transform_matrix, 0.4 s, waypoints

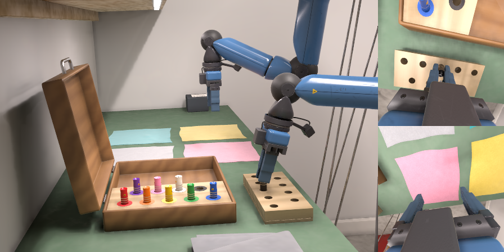R 398 -340 161, 0 0 -100, 1 -100 0, 94. L 338 173 70, 26 0 -97, 0 -100 0, 16. Base. Camera 583 1243 449, -6 -97 -22, -100 7 -4
right matrix: 1.000 0.007 0.002 0.398 0.007 -1.000 -0.002 -0.340 0.002 0.002 -1.000 0.161; gripper: 0.094
left matrix: 0.966 0.002 0.258 0.338 0.002 -1.000 0.000 0.173 0.258 0.001 -0.966 0.070; gripper: 0.016
base: 0.000 0.000 0.000

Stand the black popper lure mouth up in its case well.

right matrix: 1.000 -0.002 0.003 0.398 -0.002 -1.000 0.003 -0.340 0.003 -0.003 -1.000 0.161
left matrix: 0.967 0.002 0.255 0.338 0.001 -1.000 0.002 0.173 0.255 -0.001 -0.967 0.092; gripper: 0.013
